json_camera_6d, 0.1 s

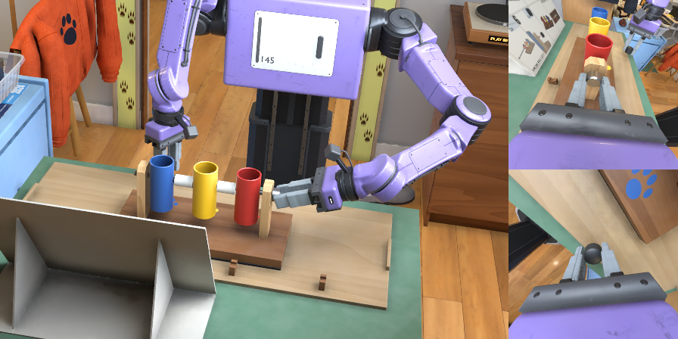R -198 -5 1918, -6 85 52, -64 36 -67, 31. L 57 54 1707, -94 18 31, 18 -50 84, 27. Base. Camera 1066, 7 -85 -52
{"right": {"position": [-0.198, -0.005, 1.918], "rotation": [0.762, 0.380, -0.525, -0.645, 0.363, -0.673], "gripper": 0.031}, "left": {"position": [0.057, 0.054, 1.707], "rotation": [-0.305, -0.845, -0.439, 0.180, -0.504, 0.845], "gripper": 0.027}, "base": [0.000, 0.000, 0.000]}

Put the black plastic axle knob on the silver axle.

{"right": {"position": [-0.199, -0.009, 1.916], "rotation": [0.762, 0.380, -0.524, -0.644, 0.365, -0.672], "gripper": 0.021}, "left": {"position": [0.057, 0.054, 1.707], "rotation": [-0.305, -0.845, -0.439, 0.181, -0.504, 0.845], "gripper": 0.017}, "base": [0.000, 0.000, 0.000]}
